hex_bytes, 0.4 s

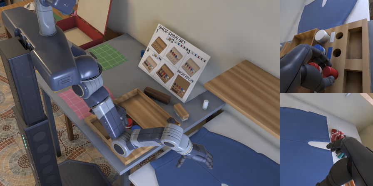R 253 1077 774, 0 100 0, 98 0 19, 96, tips 15 -12 123, 21 106 124, 4 106 125, -13 107 122, -28 104 102. L -64 1231 1092, -1 100 0, -96 0 28, 19, tips 15 -29 125, 24 -64 125, 6 -63 126, -10 -43 56, -22 -42 51. Base. Camera 1290, 3 67 74, 100 -4 0

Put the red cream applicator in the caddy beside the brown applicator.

800800800800800800000800800800800800800800800800800800800800800800800800800800800800B047F989281180E78980E80079080D800800800800800800800800800
